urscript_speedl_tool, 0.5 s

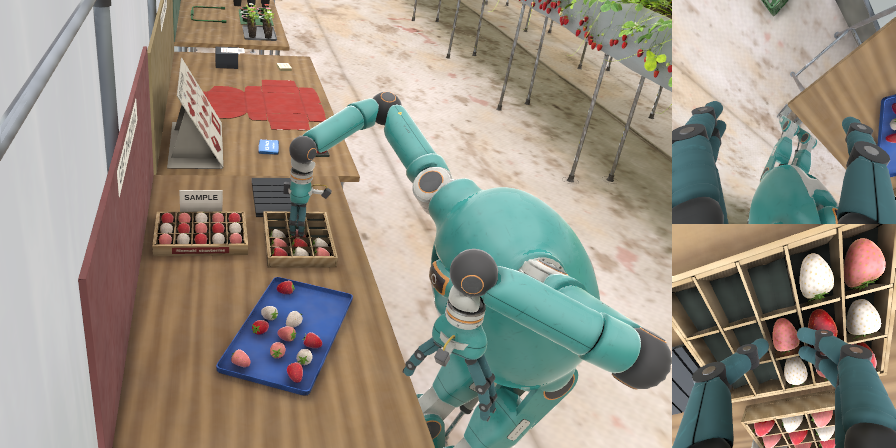R -22 974 1673, 1 100 1, -7 1 -100, 32, tips 0 -26 146, 12 22 147, -12 24 147. L 257 802 876, 0 100 0, -82 0 57, 126, tips 0 75 145, 12 -74 147, -12 -74 147. Camera 1027, 4 50 87, 100 -8 0

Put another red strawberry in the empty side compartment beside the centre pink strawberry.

speedl(in_tool([0.034, 0.184, -0.038, -0.01, -0.01, 0.03]), a=5) # right
rq_move(162) # right
set_thumb([0.000, -0.007, 0.000]) # right
set_index([0.000, 0.009, 0.000]) # right
set_middle([0.000, 0.007, 0.000]) # right
speedl(in_tool([0.000, 0.000, 0.000, 0.00, 0.00, 0.00]), a=5) # left
rq_move(0) # left
set_thumb([0.000, 0.000, 0.000]) # left
set_index([0.000, 0.000, 0.000]) # left
set_middle([0.000, 0.000, 0.000]) # left
